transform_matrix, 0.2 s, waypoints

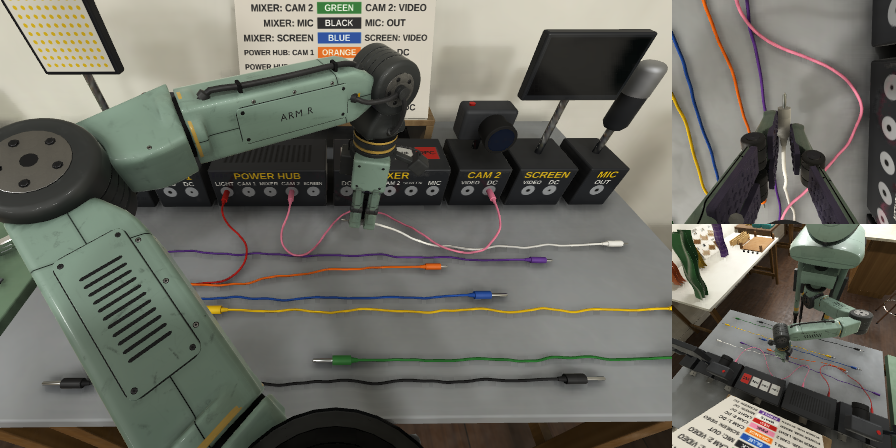R 661 -49 905, 1 5 -100, 99 -13 0, 10. Base. Head 0 46. Camera 236 0 1322, 70 0 -72, 0 -100 0
matrix: 0.133 0.991 0.010 0.661 0.990 -0.133 0.050 -0.049 0.051 0.003 -0.999 0.905; gripper: 0.010
base: 0.000 0.000 0.000
head: -0.001 0.801

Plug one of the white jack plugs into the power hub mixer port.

matrix: 0.286 0.958 0.018 0.668 0.957 -0.287 0.048 -0.026 0.051 0.003 -0.999 0.910; gripper: 0.000
head: -0.002 0.799
